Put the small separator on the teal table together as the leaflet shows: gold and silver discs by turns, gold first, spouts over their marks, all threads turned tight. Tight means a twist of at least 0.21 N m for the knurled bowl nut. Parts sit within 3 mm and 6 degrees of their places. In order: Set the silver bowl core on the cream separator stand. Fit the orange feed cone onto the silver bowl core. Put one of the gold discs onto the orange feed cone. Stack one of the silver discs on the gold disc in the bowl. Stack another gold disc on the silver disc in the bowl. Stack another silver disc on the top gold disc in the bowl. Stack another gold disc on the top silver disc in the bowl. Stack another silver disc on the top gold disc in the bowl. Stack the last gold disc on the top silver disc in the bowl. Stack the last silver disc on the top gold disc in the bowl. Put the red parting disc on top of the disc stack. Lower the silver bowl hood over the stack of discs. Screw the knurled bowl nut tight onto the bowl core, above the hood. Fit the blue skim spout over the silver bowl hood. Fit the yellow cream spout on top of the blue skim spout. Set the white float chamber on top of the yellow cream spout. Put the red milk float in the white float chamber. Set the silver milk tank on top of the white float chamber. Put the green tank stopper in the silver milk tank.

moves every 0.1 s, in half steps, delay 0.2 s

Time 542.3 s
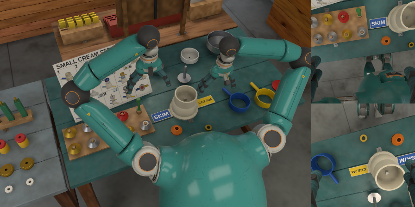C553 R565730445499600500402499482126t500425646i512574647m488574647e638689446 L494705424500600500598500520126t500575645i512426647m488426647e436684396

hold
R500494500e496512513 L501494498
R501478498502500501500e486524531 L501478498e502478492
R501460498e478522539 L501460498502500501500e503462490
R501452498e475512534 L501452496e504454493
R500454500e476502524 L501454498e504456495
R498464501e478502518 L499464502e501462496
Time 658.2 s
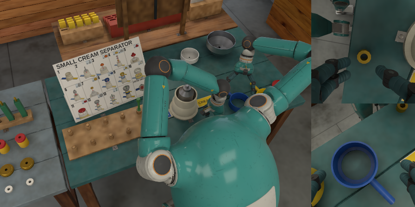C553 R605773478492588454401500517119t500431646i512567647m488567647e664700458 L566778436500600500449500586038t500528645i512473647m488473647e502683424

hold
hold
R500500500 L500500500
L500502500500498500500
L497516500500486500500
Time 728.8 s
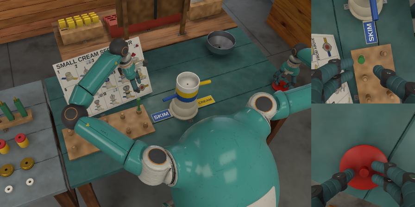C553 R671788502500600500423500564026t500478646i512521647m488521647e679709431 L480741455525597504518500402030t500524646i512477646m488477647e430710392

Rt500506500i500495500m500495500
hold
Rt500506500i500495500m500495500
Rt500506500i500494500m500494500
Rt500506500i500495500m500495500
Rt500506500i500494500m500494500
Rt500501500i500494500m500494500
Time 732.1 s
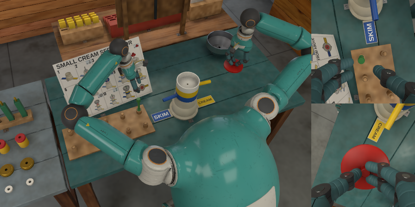C553 R587724478500600500422500563005t500489645i512511647m488512647e655693465 L480741455525597504518500402030t500524646i512477646m488477647e430710392

R398508470
R400520472
R400528472
R400532472e404484524
R400532472
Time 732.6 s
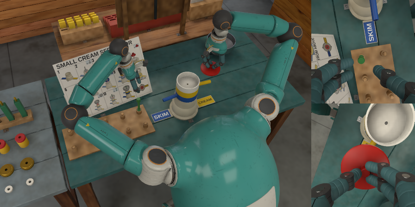C553 R560723470501600500422501563005t500489645i512511647m488512647e630685477 L480741455525597504518500402030t500524646i512477646m488477647e430710392

R423524476
R465512490
hold
R502500501
hold
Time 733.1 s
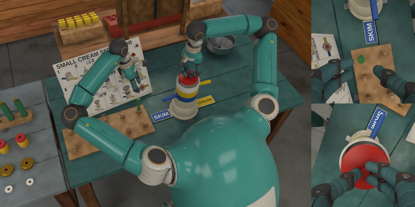C553 R538730464501600500422501563005t500489645i512511647m488512647e609682482 L480741455525597504518500402030t500524646i512477646m488477647e430710392

R500508500
R504520498
R506528499
R503528500
R501528498
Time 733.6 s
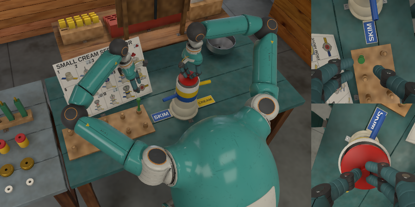C553 R538732464500600500422500563005t500489645i512511647m488512647e610683482 L480741455525597504518500402030t500524646i512477646m488477647e430710392

R500528500
R502522501
R500510500
R500502500
hold
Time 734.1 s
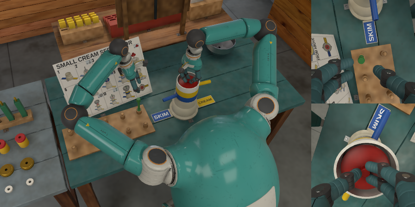C553 R539739464500600500422500563005t500489645i512511647m488512647e610686484 L480741455525597504518500402030t500524646i512477646m488477647e430710392

hold
hold
R500500503
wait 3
Rt500504498i500496499m500496498
Rt500501500i500499500m500499500
Rt500499500i500502500m500502500
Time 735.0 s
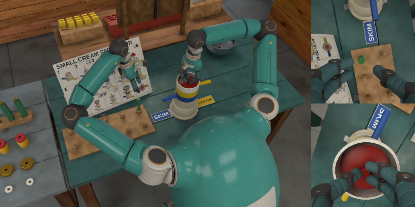C553 R539740464500600500422500563005t500489645i512511647m488512647e610686484 L480741455525597504518500402030t500524646i512477646m488477647e430710392

Rt500497500i500503500m500503500
Rt500496500i500504500m500504500
Rt500492500i500507500m500507500
Rt500494500i500505500m500505500
hold
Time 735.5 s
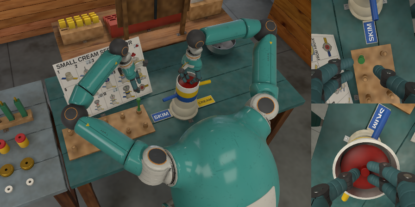C553 R539740464500600500422500563012t500486646i512514647m488515647e610686484 L480741455525597504518500402030t500524646i512477646m488477647e430710392

hold
hold
R500484500
R499458502500498500500e500478490
R510452520501494498500
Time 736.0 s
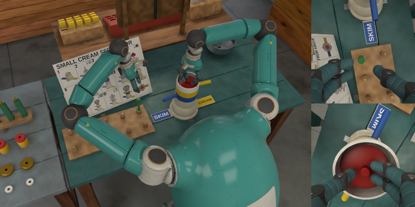C553 R539739464500600500422500563022t500480646i512519647m488519647e610686484 L480741455525597504518500402030t500524646i512477646m488477647e430710392

R532472555504486498500
R546494583505480496500
R551502594505480496500
R550504591505480496500
R550506591505480496500
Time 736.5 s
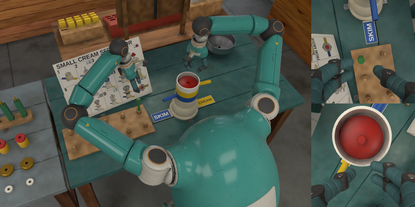C553 R546732477502600503416500554022t500480646i512519647m488519647e617686482 L480741455525597504518500402030t500524646i512477646m488477647e430710392

R550506591507480497500e540514492
R550506591507478497500e536512491
R550508588507478497500e529514494
R550514591507480497500e528516496
R549520590507480497500e525516496
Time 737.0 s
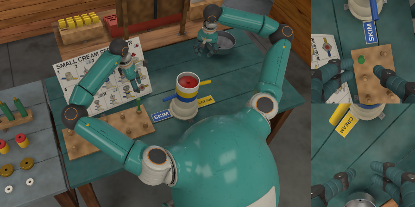C553 R560733502503600508407500536022t500480646i512519647m488519647e628691481 L480741455525597504518500402030t500524646i512477646m488477647e430710392

R548526587508478499500e522516496
R548534587508478499500e520518497
R548538584508480499500
R546544583507480497500
R544544582507480500500
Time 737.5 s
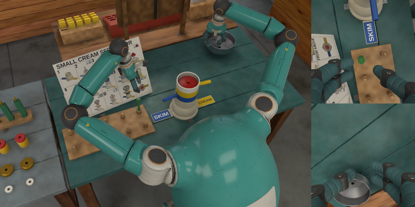C553 R573739525502599514402500520022t500480646i512519647m488519647e635695480 L480741455525597504518500402030t500524646i512477646m488477647e430710392

R546548580507480500500
R547548581507478500500
R543548581507478500500
R544548582507480500500
R544546582507480500500e479520515
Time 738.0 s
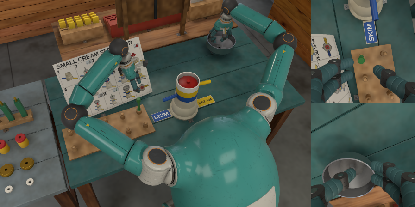C553 R587753550499598520400500498022t500480646i512519647m488519647e636702481 L480741455525597504518500402030t500524646i512477646m488477647e430710392

R543546581509480501500
R534536562507484500500
R514518528
R501502506502498501500
R498500499
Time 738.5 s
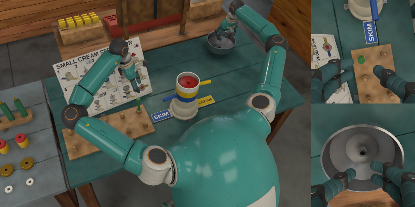C553 R598764569495597525402500482022t500480646i512519647m488519647e631709486 L480741455525597504518500402030t500524646i512477646m488477647e430710392

hold
Rt500495501i500504501m500504501
Rt500474503i500525503m500525503
Rt500447498i500555498m500555498
Rt500433484i500563489m500563489
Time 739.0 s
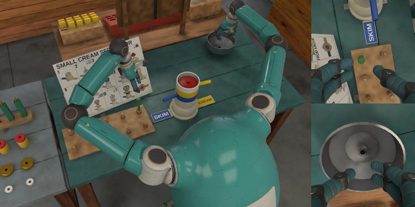C553 R598764569495597525402500482028t500477647i512522648m488522648e630709486 L480741455525597504518500402030t500524646i512477646m488477647e430710392

Rt500444477i500557479m500557479
Ri500536481m500535481
hold
Rt500491493
Rt500494495
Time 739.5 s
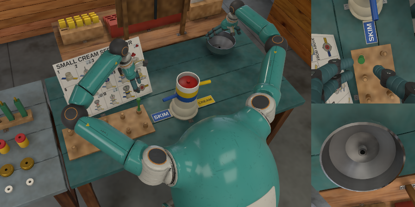C553 R598764569495597525402500482126t500406632i512599632m488598632e630709486 L480741455525597504518500402030t500524646i512477646m488477647e430710392

Rt500498497i500500499
hold
hold
R499502502
R499504502
hold
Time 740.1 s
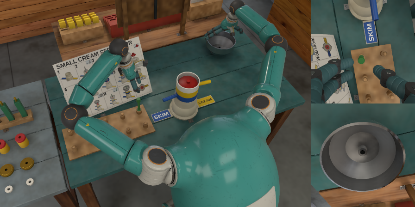C553 R598764569495597525402500482126t500399626i512601629m488602629e630709486 L480741455525597504518500402030t500524646i512477646m488477647e430710392

R500502500
R500502500
R499504502
hold
R500502500
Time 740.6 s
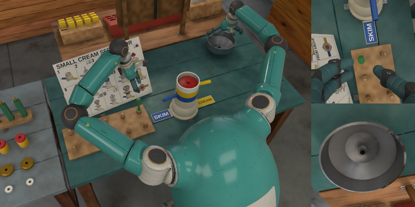C553 R598765569495597525402500482126t500399626i512601630m488602629e630709486 L480741455525597504518500402030t500524646i512477646m488477647e430710392

R500502500
hold
R500508503500492500500
R502516504500480500500
R503528507500476500500
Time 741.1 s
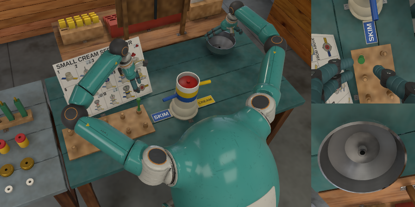C553 R598766569495597525402500482126t500399626i512601630m488602629e630710486 L480741455525597504518500402030t500524646i512477646m488477647e430710392

R500542510500480500500
R497544510500488500500
R497534510
R498522506500498500500
hold
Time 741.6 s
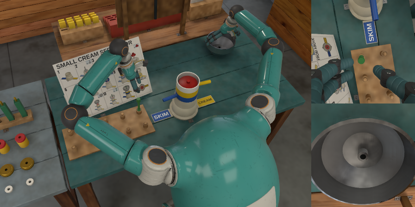C553 R598774571491597524406500466126t500399626i512601630m488602629e628714487 L480741455525597504518500402030t500524646i512477646m488477647e430710392

R500502500
hold
hold
Rt500508508i500490506m500490506
Rt500512510i500487508m500487508
Rt500512510i500487508m500487508
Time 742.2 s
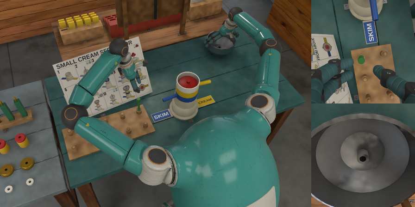C553 R597777572491597524406500465126t500399626i512600630m488601629e627716488 L480741455525597504518500402030t500524646i512477646m488477647e430710392

Rt500513509i500489507m500489507
Rt500499500i500499501m500499501
Rt500506503i500494503m500495503
Rt500514507i500488506m500488506
Rt500521510i500483508m500484508
R498486499500498500500m500484507
R496458495500494500500i500484507m500484507
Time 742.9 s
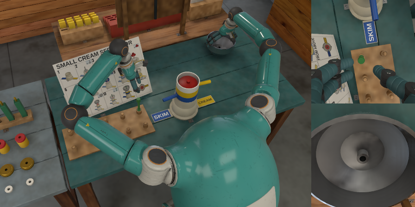C553 R597777572491597524406500465126t500409635i512589637m488589637e627716488 L480741455525597504518500402030t500524646i512477646m488477647e430710392

R485432477502488501500t500519509i500484507
R472424447502480501500e542452476 Le500500500
R464430427500474500500
R460434422498474499500
R459434423498474499500
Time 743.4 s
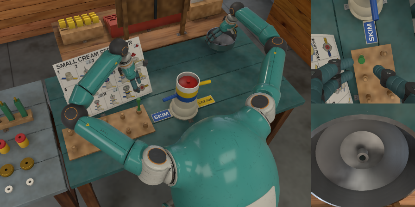C553 R594765567488596524410500456126t500410635i512587637m488588637e632709485 L480741455525597504518500402030t500524646i512477646m488477647e430710392

R458434425499474502500
R458432422499474502500
R459434423497474500500
R458434425498474499500
R458434425500474500500
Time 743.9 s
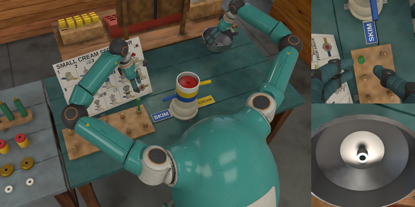C553 R584750548484596521422500438126t500410635i512587637m488588637e642702479 L480741455525597504518500402030t500524646i512477646m488477647e430710392

R458434425499474502500e501478491
R460434426497474500500e494476495
R459434423498474499500
R458434422498474499500
R456436424499474502500
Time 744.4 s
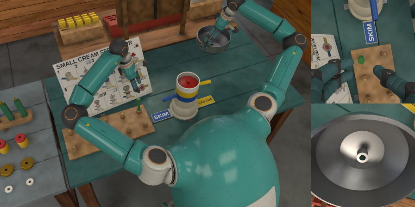C553 R571730525479596516441500419126t500410635i512587637m488588637e643696476 L480741455525597504518500402030t500524646i512477646m488477647e430710392

R458438425499474502500
R457446419498474499500
R453458414498474499500e472476504
R450478412500474500500e473478503
R451496408500474500500e474484506
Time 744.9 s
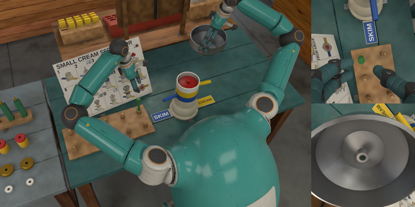C553 R560713503476597510463500407126t500410635i512587637m488588637e637691477 L481741455525597504518500402030t500524646i512477646m488477647e430710392

R451512408497474500500e471490509
R451524410497474500500
R450532412499474502500
R450532412499474502500
R463526431498480499500
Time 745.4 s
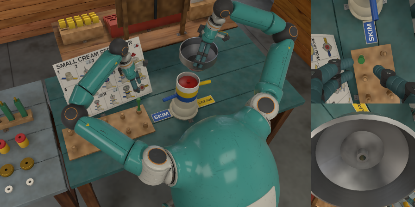C553 R546714478475597503487500401126t500410635i512587637m488588637e629687479 L480741455525597504518500402030t500524646i512477646m488477647e430710392

R484512468
R497502493499498502500
Rt500520509m500486506
hold
hold
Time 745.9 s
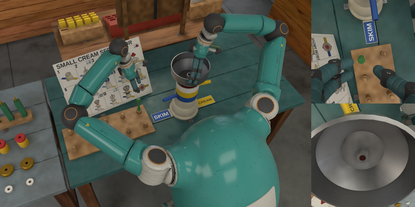C553 R538719464475597500501500400126t500410635i512587637m488588637e621687482 L480741455525597504518500402030t500524646i512477646m488477647e430710392

E498499
E481491
E451477
E419463
E398453
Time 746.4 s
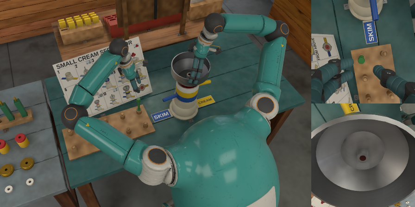C553 R538719464474597499501500400126t500411636i512588637m488588637e622687482 L480741455525597504518500402030t500524646i512477646m488477647e430710392

E395452
E414460
E446475
hold
hold
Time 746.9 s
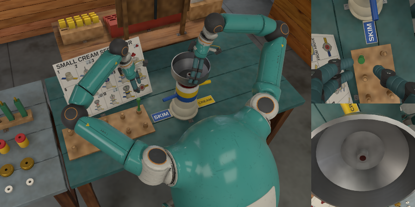C553 R538719464474597499501500400126t500411636i512588637m488588637e622687482 L480741455525597504518500402030t500524646i512477646m488477647e430710392

hold
hold
hold
hold
R500508500500500502500
R502518502500500504500
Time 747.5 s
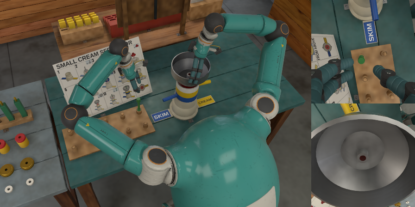C553 R538719464474597499501500400126t500411636i512588637m488588637e622687482 L480741455525597504518500402030t500524646i512477646m488477647e430710392

R502518502500500504500
R502512502
R500508500e504496496
R500508500
R500504500
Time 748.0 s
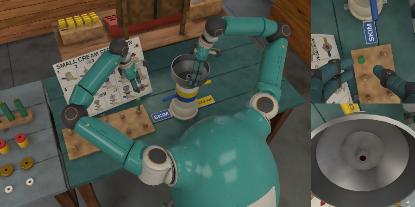C553 R538723465472596499501500400126t500411636i512588637m488588637e624689482 L480741455525597504518500402030t500524646i512477646m488477647e430710392

hold
hold
Rt500509505i500492504m500493504 L498524498500490500500
Rt500499500i500500501m500500501 L496548498500480500500
R500498500t500499499i500501499m500502499 L494556496500476498500
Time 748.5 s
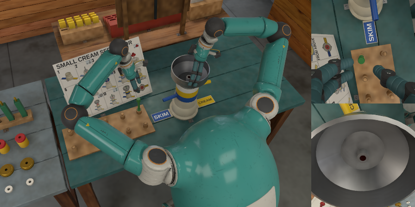C553 R538724465472596499501500400126t500411636i512588637m488588637e624688481 L480742455525597505519500402030t500524646i512477646m488477647e430710392

R500492500t500498498i500502498m500503498 L496552496500478498500
R500472500t500497497i500503498m500504498 L498532498500488500500
R504456502t500494495i500508496m500507496 L498512500
R529460517500500494500
R557474534500500488500t500496497i500505497m500504497
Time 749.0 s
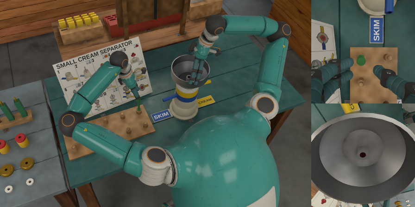C553 R538721465472596499501500400126t500408633i512591635m488592635e624687481 L479753455524597509535500406030t500524646i512477646m488477647e427715388

R574492545501500484500
R582506551501500484500t500498499e553510482
R586512553501500484500m500501499
R586516551501500484500
R582528549501500484500 L500498500500498500500
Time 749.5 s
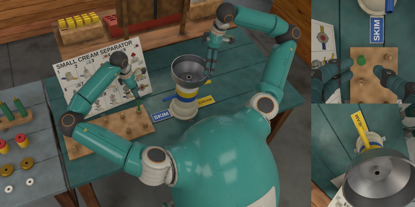C553 R556716475483599499501500400126t500401629i512598631m488597632e633688478 L479754455524597509535500406030t500524646i512477646m488477647e427715388

R576540545501500484500
R561558536501500484500 L500500500500500500500
R543570526500500486500
R521548515502500490500
R506516504
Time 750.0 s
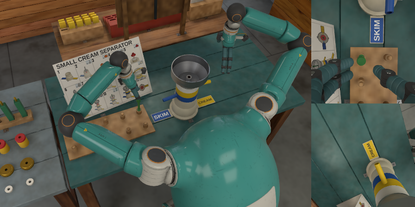C553 R576726486496600499501499400126t500401628i512598631m488597632e646694473 L479753455524597509535500406030t500524646i512477646m488477647e427715388

hold
hold
L502540502
L504576506
L506570506
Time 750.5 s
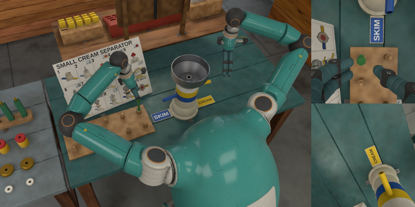C553 R579732488500600500501500400126t500401628i512598631m488597632e648695472 L479754455524597509535500406030t500524646i512477646m488477647e427715388

L506542504
L506518500
hold
L500500500
hold
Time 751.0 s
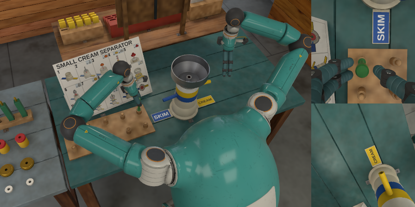C553 R579732488500600500501500400126t500401628i512598631m488597632e648695472 L481767456524597509535500406030t500524646i512477646m488477647e427722388

Lt500496500i500503501m500505500
Lt500495500i500504501m500506500
Lt500495500i500505500m500506500
Lt500495500i500506500m500506500
Lt500495500i500506500m500506500
Lt500495500i500506500m500506500
Lt500495500i500506500m500506500
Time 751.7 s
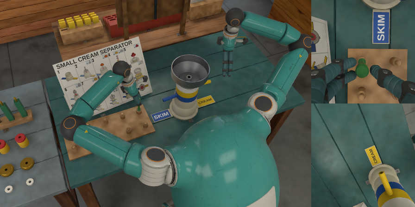C553 R578732488500600500501500400126t500401628i512598631m488597632e648695472 L481767456524597509535500406020t500519646i512481647m488482647e427722388

Lt500498499i500502499m500502499
Lt500495498i500504498m500504498
Lt500492496i500506497m500506497
L500496500t500490496i500507497m500507497
L500478500
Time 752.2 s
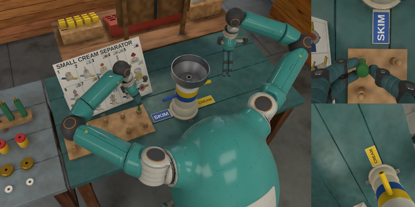C553 R578732488500600500501500400126t500401628i512598631m488597632e648695472 L481767456524597509535500406013t500516646i512486647m488487647e427722388

L500454500e502472502
L500426500e504458504
L500406500e508452508
L504396502
L510396502
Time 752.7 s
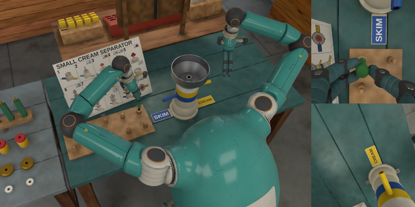C553 R578732488500600500501500400126t500401628i512598631m488597632e648695472 L481760456524597509535500406011t500515645i512487647m488488647e428717389

L522398503
L534402505
L546406508
L554410510
L560416510e549438534
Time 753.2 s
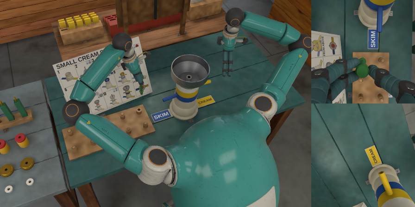C553 R578732488500600500501500400126t500401628i512598631m488597632e648696472 L485730456525596509535500406011t500515645i512486647m488488647e433704394

L562418510e553424524
L564416510e559428524
L562418508500500500500e563430520
L564418510e570430514
L566420510e575438517
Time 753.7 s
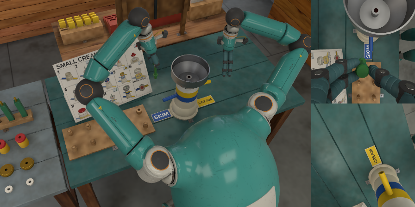C553 R578732488500600500501500400126t500401628i512598631m488597632e648695472 L500708459524597509535500406011t500515645i512486647m488488647e447686403

L574430511
L584446513
L590484515
L590522513
L570552510
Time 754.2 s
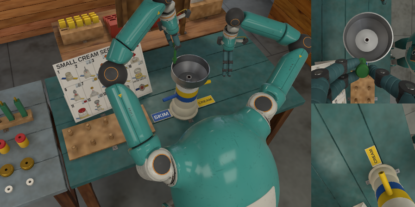C553 R578732488500600500501500400126t500401628i512598631m488597632e648696472 L521686462525597509535499406011t500515645i512486647m488488647e469671409

R500500500 L544572508
L520582503
L504580500e468532509
L498550500
L498514498
